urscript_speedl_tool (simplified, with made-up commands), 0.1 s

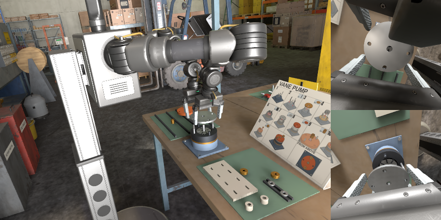R 144 425 925, -6 98 19, -94 1 -34, 110. L 116 425 1000, 7 98 -18, -93 0 -37, 110. Base. Camera 575, -4 37 93, 99 11 0

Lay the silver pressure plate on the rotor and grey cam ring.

right: speedl(in_tool([0.024, 0.007, 0.022, 0.00, 0.00, 0.00]), a=5)
right: rq_move(1)
left: speedl(in_tool([0.018, 0.020, 0.028, 0.00, 0.00, 0.00]), a=5)
left: rq_move(0)
set_base([0.000, 0.000, 0.00])
